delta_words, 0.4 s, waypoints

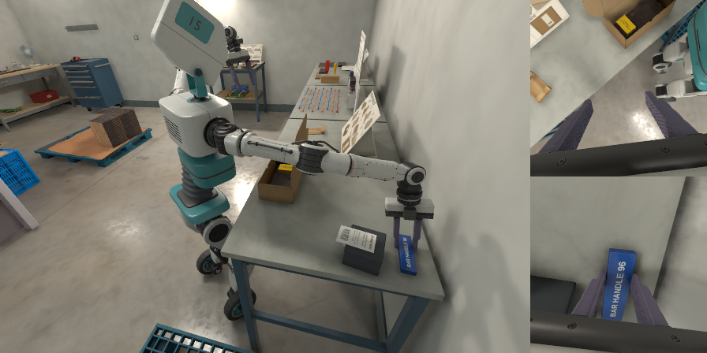R 431 678 541, 9 97 -23, 93 -16 -32, 42. L -123 324 1354, 25 93 -28, -75 0 -66, 92. Base. Camera 699, -4 57 82, 100 6 0

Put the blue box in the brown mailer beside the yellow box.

R left 2 up 46 away 4 close 10 L right 0 B500500500
